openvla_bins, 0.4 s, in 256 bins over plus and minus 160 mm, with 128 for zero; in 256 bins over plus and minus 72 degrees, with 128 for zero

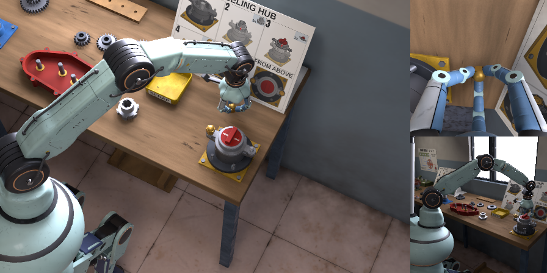R 84 -91 2084, -2 48 88, 77 -56 32, 16, tips 0 -16 146, 15 7 146, -13 7 145. Base. Camera 1834, 1 -47 -88

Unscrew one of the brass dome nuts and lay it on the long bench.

128 129 130 128 128 128 2 129 123 131 134 131 133 122 131 134 128 128 128
